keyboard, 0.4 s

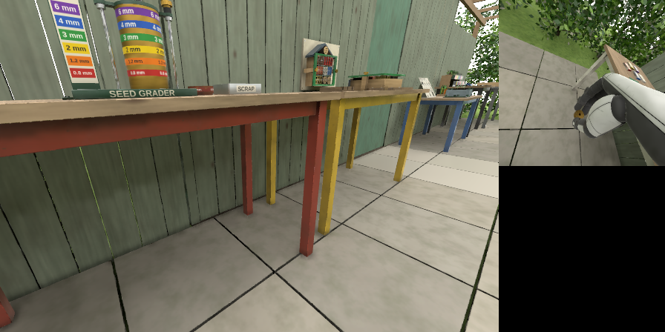R -953 17 -680, -1 100 1, -98 -1 -22, 16, tips 22 47 176, 33 84 178, 8 84 178, -15 61 79, -31 60 72. Base. Camera 807, -1 33 94, 100 2 0

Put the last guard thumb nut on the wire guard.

> r36 x15
